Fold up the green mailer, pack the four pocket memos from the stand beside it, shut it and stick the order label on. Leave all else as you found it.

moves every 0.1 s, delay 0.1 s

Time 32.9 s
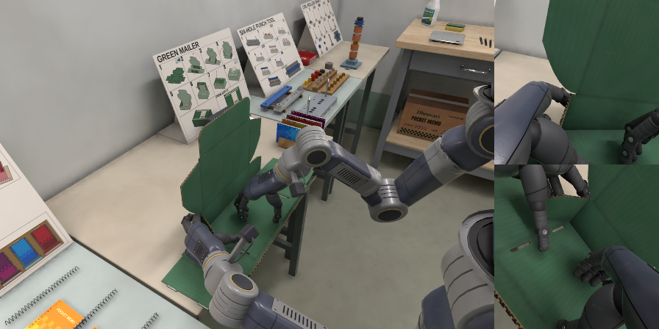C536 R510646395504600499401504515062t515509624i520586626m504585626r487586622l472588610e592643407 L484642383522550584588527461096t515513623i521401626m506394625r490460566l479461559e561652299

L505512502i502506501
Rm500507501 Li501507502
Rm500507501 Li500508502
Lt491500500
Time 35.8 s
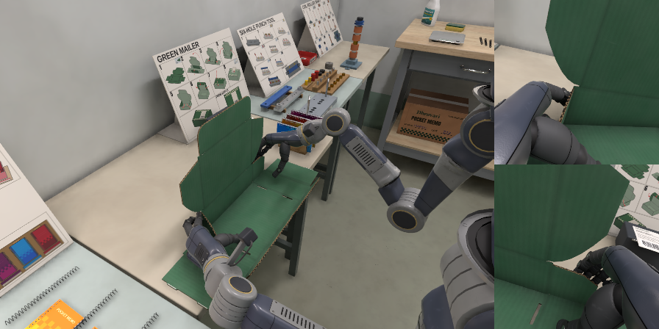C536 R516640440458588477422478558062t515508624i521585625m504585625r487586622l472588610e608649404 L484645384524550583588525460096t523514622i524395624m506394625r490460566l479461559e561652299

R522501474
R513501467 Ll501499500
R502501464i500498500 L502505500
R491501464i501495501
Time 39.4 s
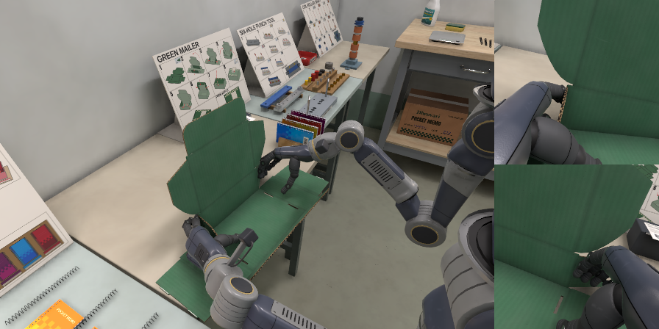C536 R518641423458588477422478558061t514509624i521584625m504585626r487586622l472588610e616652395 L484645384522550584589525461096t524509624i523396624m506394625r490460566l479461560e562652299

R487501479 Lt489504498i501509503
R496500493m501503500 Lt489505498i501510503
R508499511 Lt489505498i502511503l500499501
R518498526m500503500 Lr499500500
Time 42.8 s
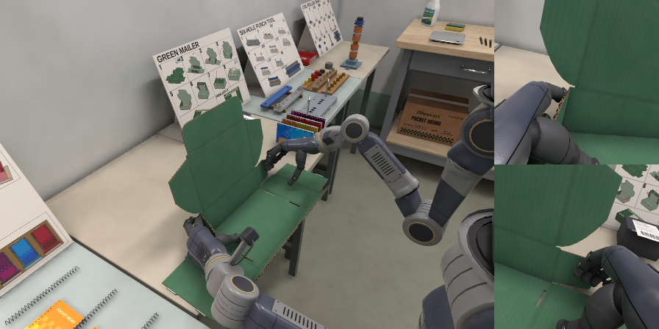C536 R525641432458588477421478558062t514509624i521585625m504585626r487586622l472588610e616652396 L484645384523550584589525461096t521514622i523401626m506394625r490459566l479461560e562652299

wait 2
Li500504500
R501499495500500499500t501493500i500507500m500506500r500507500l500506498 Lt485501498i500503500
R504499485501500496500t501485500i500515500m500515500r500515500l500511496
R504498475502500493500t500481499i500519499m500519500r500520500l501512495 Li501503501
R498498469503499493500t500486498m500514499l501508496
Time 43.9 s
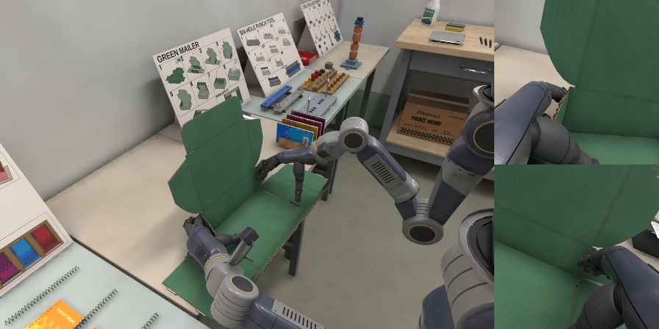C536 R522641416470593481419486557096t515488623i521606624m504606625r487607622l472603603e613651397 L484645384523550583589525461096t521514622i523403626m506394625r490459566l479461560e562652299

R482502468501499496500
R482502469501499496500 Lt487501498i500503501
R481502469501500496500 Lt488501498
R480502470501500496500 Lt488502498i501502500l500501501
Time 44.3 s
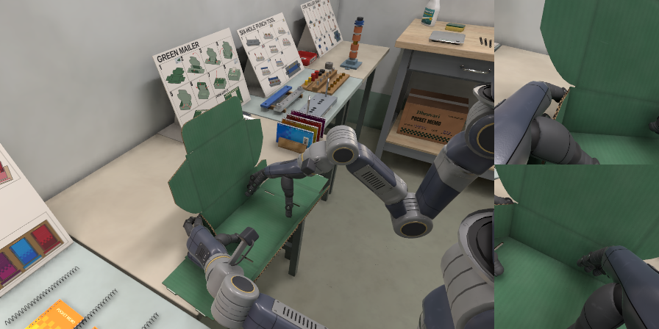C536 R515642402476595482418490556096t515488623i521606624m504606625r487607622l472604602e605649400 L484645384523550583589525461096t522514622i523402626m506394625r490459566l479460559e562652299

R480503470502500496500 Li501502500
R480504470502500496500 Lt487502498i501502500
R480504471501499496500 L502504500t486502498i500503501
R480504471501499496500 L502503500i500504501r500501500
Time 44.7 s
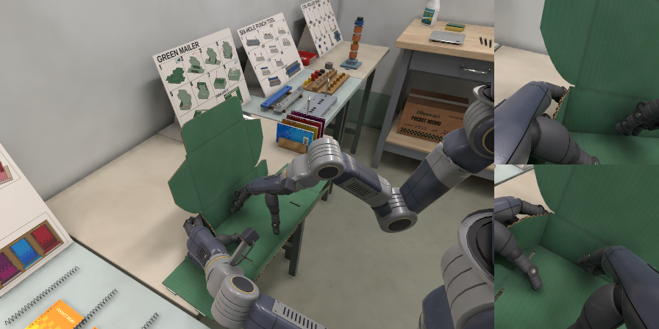C536 R505643389482597484417494556096t515488623i521606624m504606625r487607622l472604602e594645401 L485645384523550583588525461096t522514621i523402626m506394625r490459566l479461560e562652299

R482504476501500497500 L502501500l501500499
R487502490 L502499500t486502498i500504501
R492500501500499500500 L502498500t486501498
R494498505500498500500 L502499499l500499500
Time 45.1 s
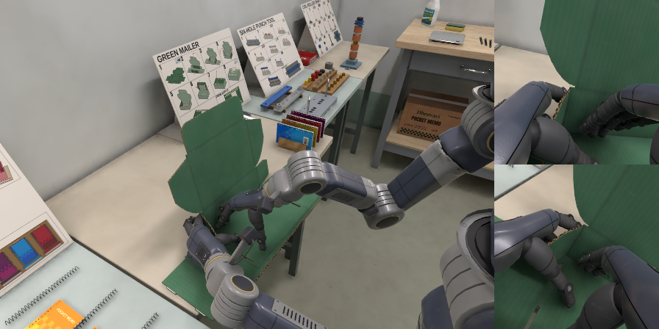C536 R498645380487598486417497556096t515488623i521606624m504606625r487607622l472604602e585641399 L484645384523550583588525461096t520515621i523403626m506394625r490460566l479461560e562652299

R493499505500497500500m501503500 L502500498t488501499i501503501
R491501506500496500500m501506499r500501499 L502501497i502503501
R491501507499496500500m501509499 L502502498500502502500i503503500
R491501508499496500500m501512498r500504498 L503502499i503503500
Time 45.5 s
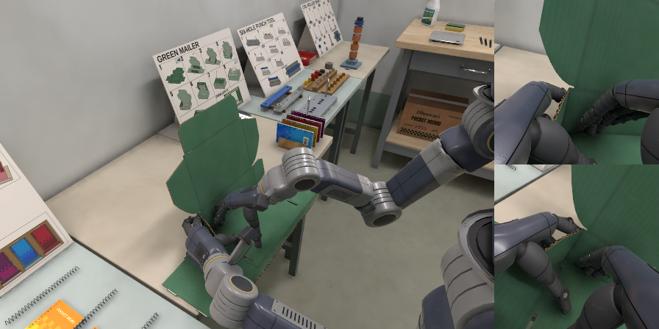C536 R495645381488598486415497552096t515488623i521605625m503598626r488604623l472604602e583640400 L484644383523550583589525461096t517513622i521400626m506394625r490460566l479461560e561652299

R494501512500497500500i500502499m501514498r500505498 L504501498500502503500i503504501
R502501520i500503499m501516497r500506498 L505501498t488505496
R510501527m500517497 Lt489503497i504508502
R514500532m498517496r499504499 L504502499i503510503
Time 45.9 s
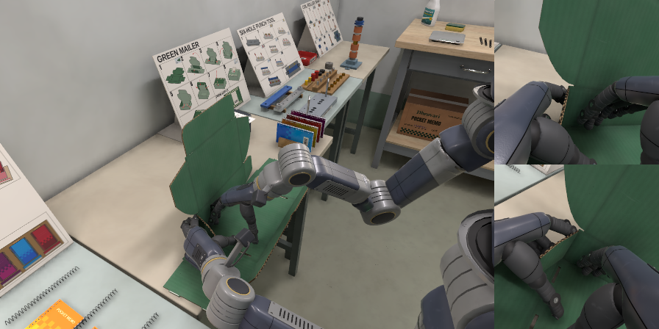C536 R494645384488598485412497548096t515488623i521606624m507600627r488606621l472604602e584640401 L483644383524550583588524460096t517512623i523396625m506394625r490460566l479461560e561652299

R515499533m498517495 Li502511503
R515499531i500499500m497516495r499500500 L504502498500501503500t490503498i501511503
R515499529m497514495r500498501 L504502499t491502498
R516499528m496511496
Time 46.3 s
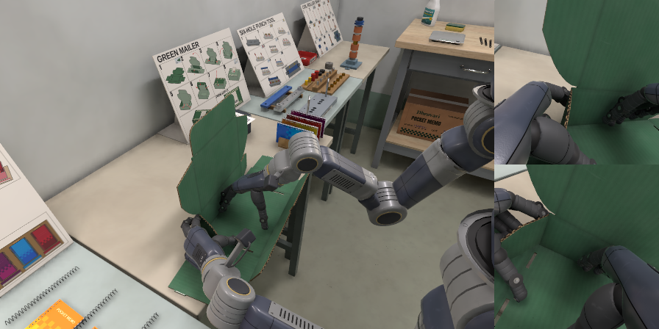C536 R500645396488598485412497548096t515488623i521606624m507608625r487610621l472604602e591643404 L484644382524550583588525460096t517513622i525401626m506394625r490460566l479461560e561652299

R516499528m496507497r500498501 Li500507501
R516500528m497504499 Lt492501498i500505501
R514500523m498500500
R508499512m499498501 Lt492501499i499505501
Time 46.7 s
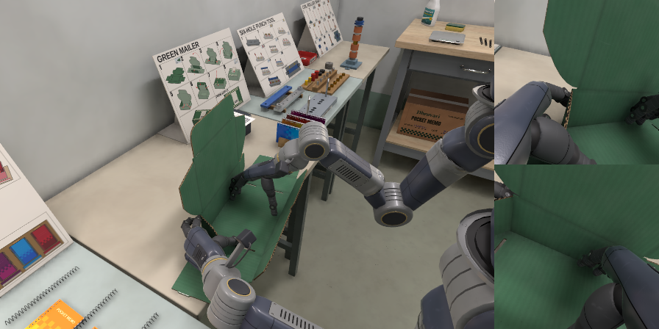C536 R507645408488598485413497549096t515487623i521606624m503616622r487607622l472604602e596645405 L484644382524550583588525460096t517515621i524404627m506394625r490460566l479461560e561652299

R503499503m500496501 Lt493501499i499504501
Rm501494502 Lt493501499
Rm502493502 Li500502500
Li500501500
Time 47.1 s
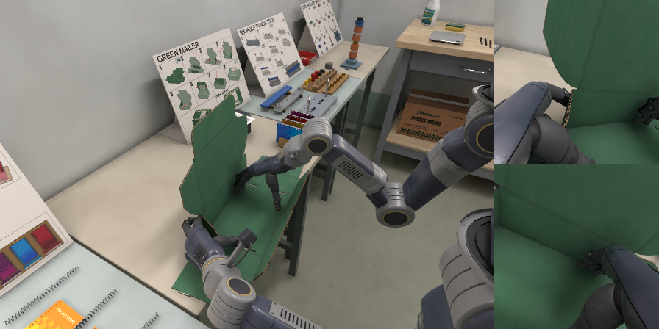C536 R509645411488598485413497549096t515487623i521606624m502612624r487607622l472604602e598646405 L484644383524550583588525459096t517515621i523403627m506394625r490460566l479461560e561652299

Li500501500
R501499499 Li500503501
Rm500499500 Li500503501
Li500502501
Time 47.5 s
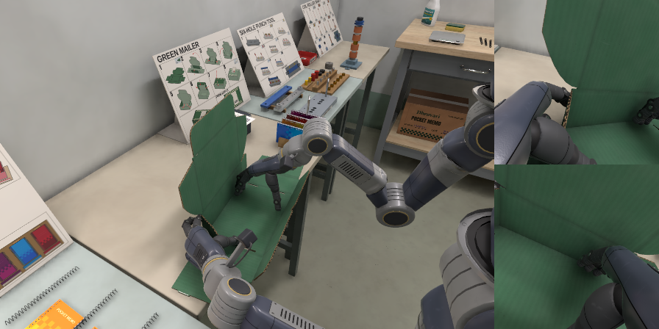C536 R509645411488598485413497549096t515488623i521606624m504607625r487607622l472604602e598646405 L484644383524550583588526459096t518515621i523403626m506394625r490460566l479461560e561652299

R501499500 L502502499i500501500
Li500501499
Li500501500
Li500498499
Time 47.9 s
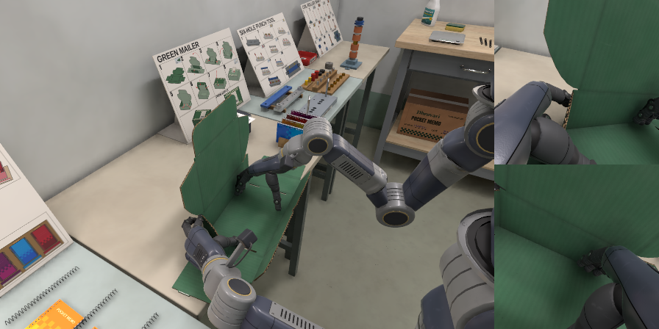C536 R509645411488598485413497549096t515488623i521606624m504607625r487607622l472604602e597646405 L484644383524550583588526459096t517517620i523402627m506394625r490460566l479461560e561652299

Li500496499
Li500495498
Li501495498
Li501496498
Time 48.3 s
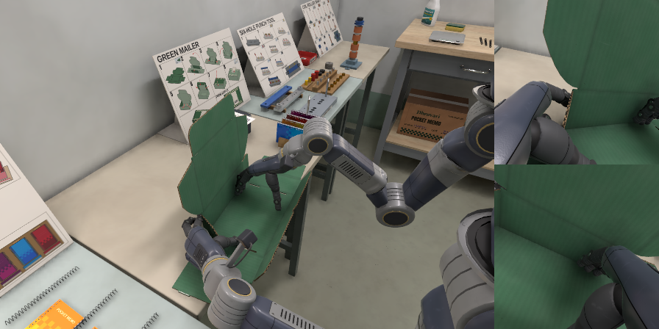C536 R509645411488598485413497549096t515488623i521606624m504607625r487607622l472604602e597646405 L484644382524550583588526459096t517517620i523398626m506394625r490460566l479461560e561652299

Li501496498
Li501495498
Li501495498
hold
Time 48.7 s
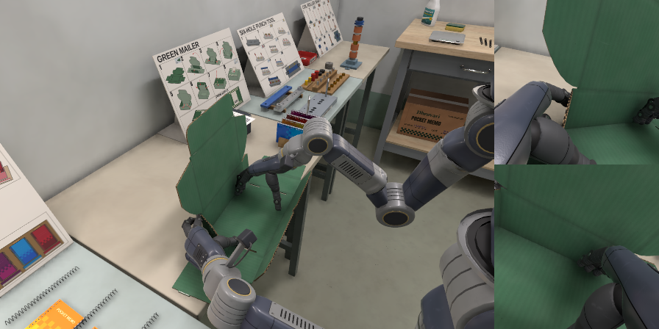C536 R509645411488598485413497549096t515488623i521606624m504607625r487607622l472604602e597646405 L484644382524550583588525459096t517517620i523396625m506394625r490460566l479461560e561652299

Lt492499500i501496498
hold
hold
hold
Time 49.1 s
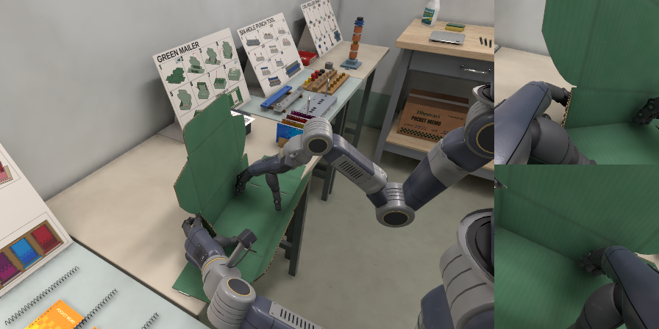C536 R509645411488598485413497549096t515488623i521606624m504607625r487607622l472604602e597646405 L484644382524550583588525459096t517517620i524395624m506394625r490460566l479461560e561652299

Li501496499
hold
hold
Li501501500
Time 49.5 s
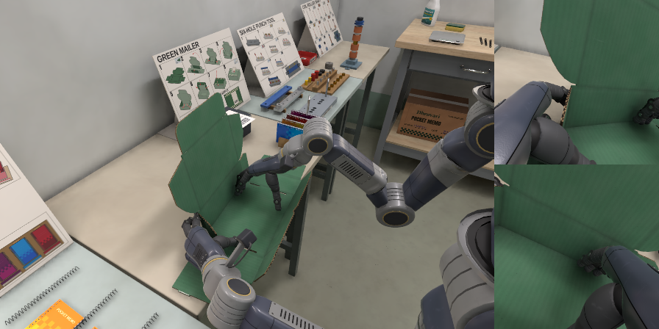C536 R509645411488598485413497549096t515488623i521606624m504607625r487607622l472604602e597646405 L484644382524550583588525459096t517517620i524391623m506394625r490460566l479461560e561652299

Li501502501l500501500
Li501503501
hold
Li500504502
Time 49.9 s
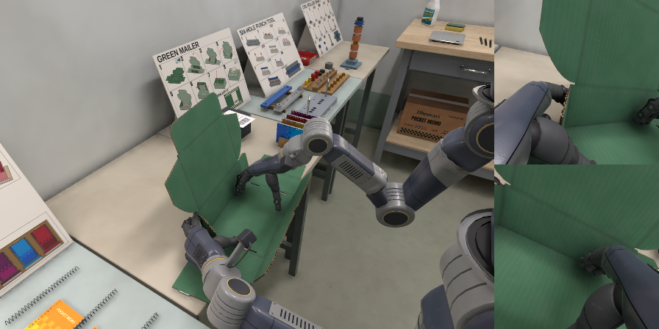C536 R509645411488598485413497549096t515488623i521606624m504607625r487607622l472604602e597646405 L484644382524550583588525459096t518517620i524391623m506394625r490460566l479461560e561652299

Li500504501
hold
Li501504501
Li500505502
Li500506502
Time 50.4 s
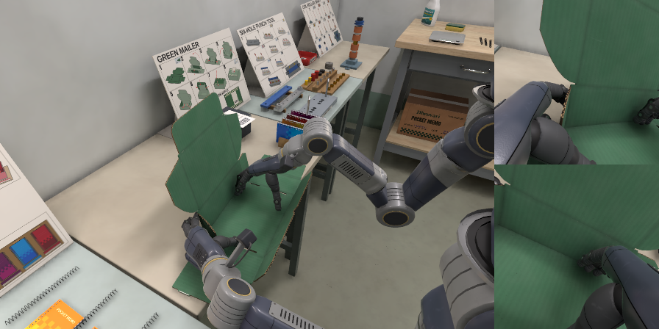C536 R509645411488598485413497549096t515488623i521606624m504607625r487607622l472604602e597646405 L484644382524550583588525459096t518517620i524394624m506394625r490460566l479461560e561652299

Li500507502
hold
Lt491499500i500507502
Li500507502
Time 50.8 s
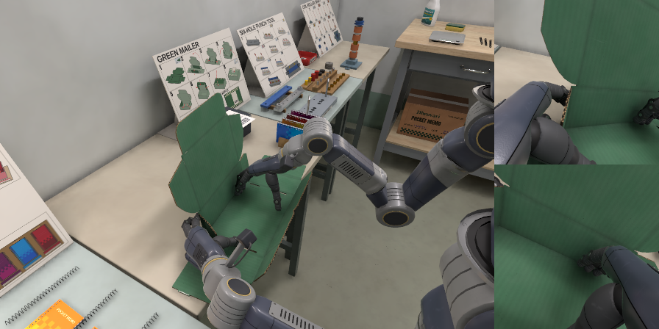C536 R509645411488598485413497549096t515488623i521606624m504607625r487607622l472604602e597646405 L484644382524550583588525459096t518517620i523398625m506394625r490460566l479461560e561652299

Li500508502
hold
hold
hold
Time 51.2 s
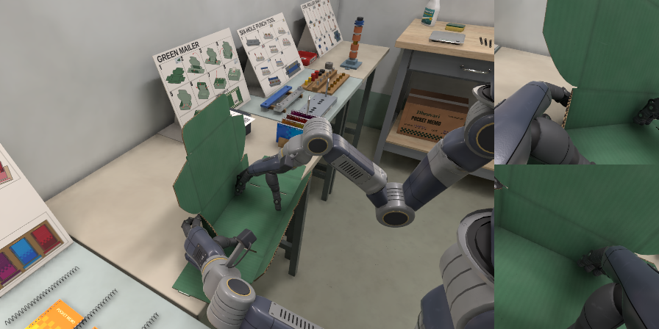C536 R509645411488598485413497549096t515488623i521606624m504607625r487607622l472604602e597646405 L484644382524550583588525459096t517518620i523403626m506394625r490460566l479461560e561652299

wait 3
Lt492498500
hold
Lt492497500i500503501
Lt493498500
Li500502501
Lt493498500i501501500
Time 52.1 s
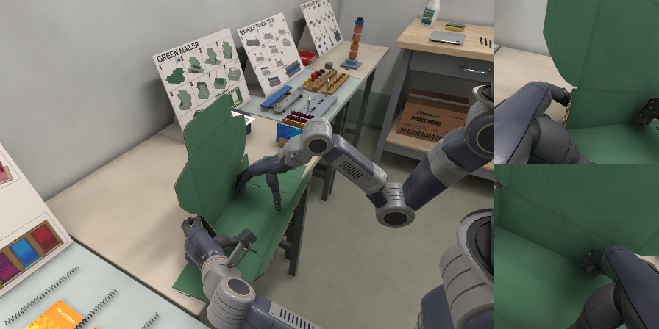C536 R509645411488598485413497549096t515488623i521606624m504607625r487607622l472604602e597646405 L484644382524550583588525459096t517517620i523402627m506394625r490460566l479461560e561652299

Li501501500
Li500501500
R502500501t500509501i500492501m500496500r500496500l500497502 Lt494498500i500498499
R506500505500499500500t500510501i500490501m500488500r500488500l500491505 Li500496498
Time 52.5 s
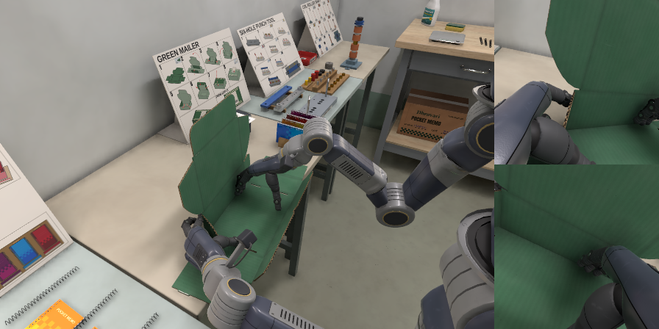C536 R509645411488598485413497549096t515488623i521606624m504606625r487607622l472604602e597646405 L484644382524550583588526460096t517517620i524402627m506394625r490460566l479461560e561652299

R510500509500498501500t500509501i500491501 Lt494498500i500495498
R512500512500498501500t500506501i500496501m500499500 Li500494498
R512500512500498501500t500513501i500493501m500499500 Li501494498
R513500511500498501500t500501500i500499500m500498500 Lt494499500i501494498
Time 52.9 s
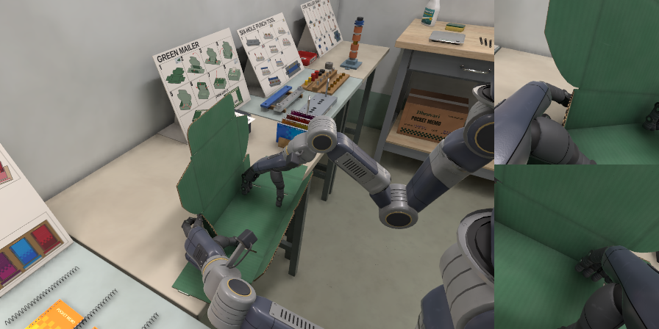C536 R512645414488598484412497547082t515499624i521595625m504596625r487595622l472596607e600647405 L484644382524550583588526459096t518517620i523399626m506394625r490460566l479461560e561652299

R514500510500498502500
R514500508500497502500 L504502501i501497499
R514500505500497502500 L506502502
R512500501 L508502503t493498500
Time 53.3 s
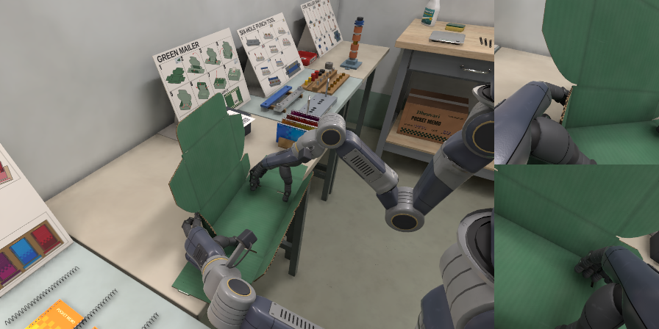C536 R518645418486598484410494544078t515500624i521594625m504594625r487595622l472595607e605648404 L484644382524551583588526459096t518517620i524393624m506394625r490460566l479461560e561652299

R509500498500502501500 L508502503500499502500
R508500496500504500500 L507502503i501502501l500499500
R508500495500505500500 L507502503
R507500495500505500500 L507502503i500503501
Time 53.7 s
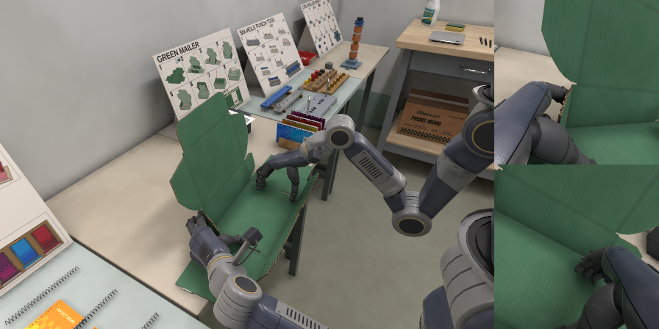C536 R522645418484597484411493545079t515500624i521594625m504594625r487595622l472595607e609650401 L486644383523551583588526460096t517517619i524391623m506394625r490460566l479461560e563652298

R507499496500505500500 L507502503501499501500i500503501
L506502502i500503501l501500500
Li500503501
Ll501501500
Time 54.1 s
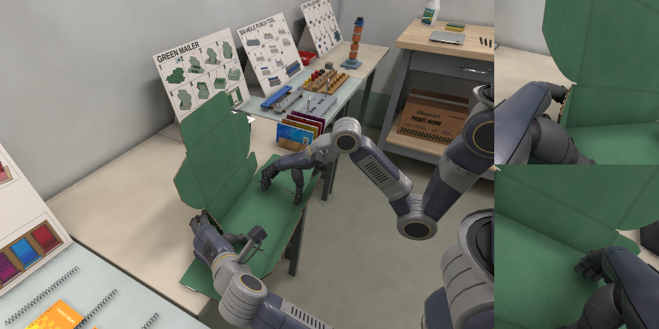C536 R524645417483597485414493551079t515500624i521594625m504594625r487595622l472595607e611650399 L488644384523551583588526460096t516517619i524393624m506394625r490460566l479460560e565652298

hold
R501500499500499500500
R500498499502492499500
R498495500503485499500 Li501503501
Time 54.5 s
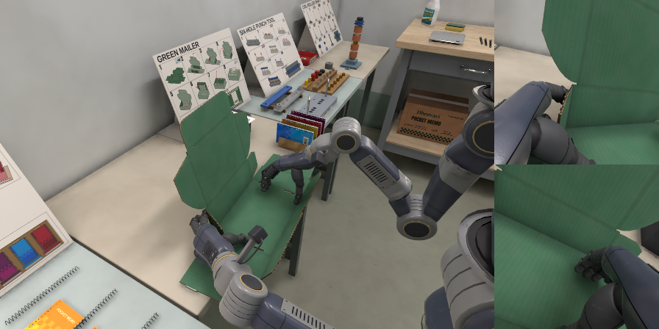C536 R524645416484598485413493549079t515500624i521594625m504594625r487595622l472595607e611650399 L488644384523551583588526460096t516517619i524394624m506394625r490460566l479461560e565652298

R496494501503482499500 Li501504501
R496495500503482499500 Li501505501
R496495499503482500500e493495514 Li500505501
R496496497503482500500 Li500507502l499500500
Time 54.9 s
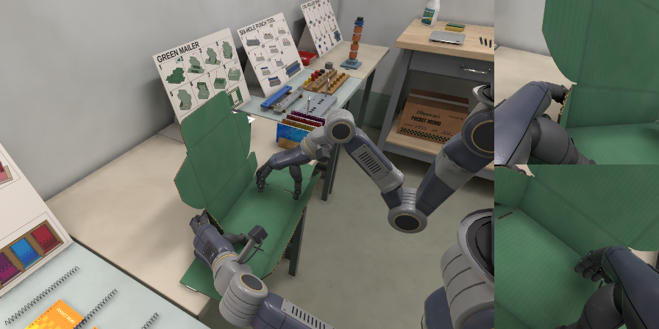C536 R523643417489599487403493524079t515500624i521594625m504594625r487595622l472595607e607649404 L488644384523551583588526460096t516518619i524397624m506394625r490460566l479461560e565652298

R496497497503482499500 Li500507502
R495497496503482499500 Li500508502
R494497496503482499500 Li500507502
R494498495503482499500 Li500507502
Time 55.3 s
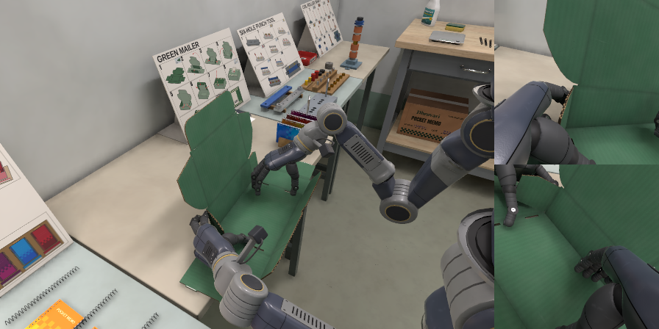C536 R520642415494599489400494496079t515500624i521594625m504594625r487595622l472595607e603646410 L488644384522550583588526461096t516518619i524401626m506394625r490460566l478461560e565652298

R494499494503482500500 Ll501500500
R494499493503482500500 Li499505501
R493500492503483499500 Li499503500
R493500492504483499500 Li500502500
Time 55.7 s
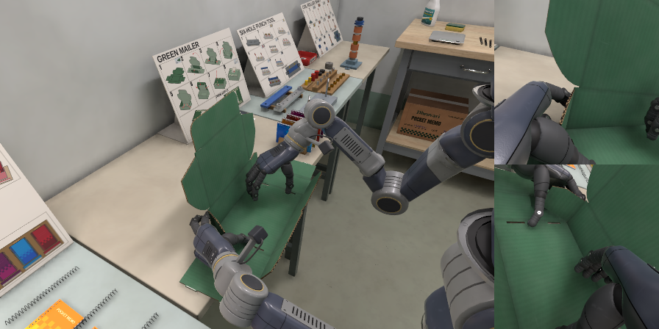C536 R517641413498600493405495468079t515500624i521594625m504594625r487595622l472595607e599643414 L488644384522550583588526461096t516518619i523403627m506394625r490460566l479461560e565652298

R492501491504482500500 Li500503501
R492501491503482500500
R492502490503482499500
R492503490503483499500 Lt494497501i500502500
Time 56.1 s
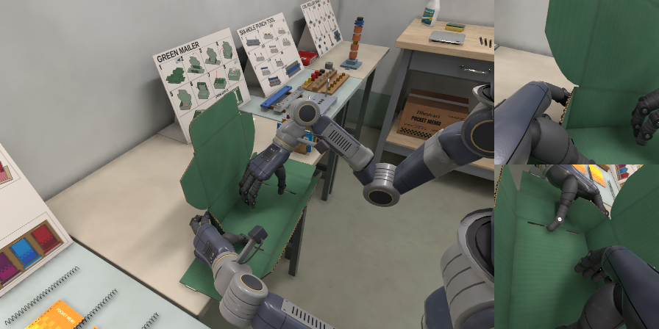C536 R514642409500600498417499444079t515500624i521594625m504594625r487595622l472595607e593639418 L488644384522550583588526461096t516518619i523402627m506394625r490460566l479461560e565652298

R493506492502487500500 Li500501500
R496509495501492500500
R499512497 Li501500500
R500513499500499500500
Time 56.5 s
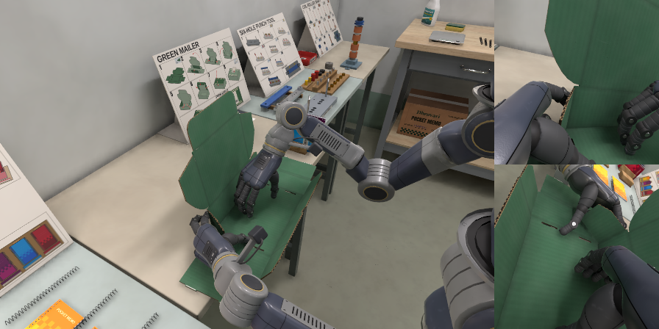C536 R511645406501600501428502430079t515500624i521594625m504594625r487595622l472595607e589636419 L488644384523550583588526461096t516518619i523401626m506394625r490460566l479461560e565652298

R501509500 L502500501
R502507500 L502497501
Rm500502501 L504496502500499502500
L506495502500497502500i501502501
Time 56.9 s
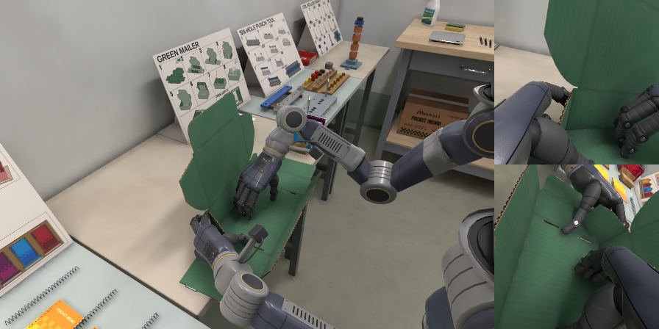C536 R511647406499600500429500430079t515500624i521594625m504593624r487595622l472595607e590637418 L488644384522551583588525461096t514517619i523401626m506394625r490460566l479461560e565652298

Rm500502502 L510496503500496501500i501503501
Rm500503502 L512498504501495501500i502504501
R502507500i500501500 L509502504502497501500t503498503i502504501
L506506503503500500500t504498503
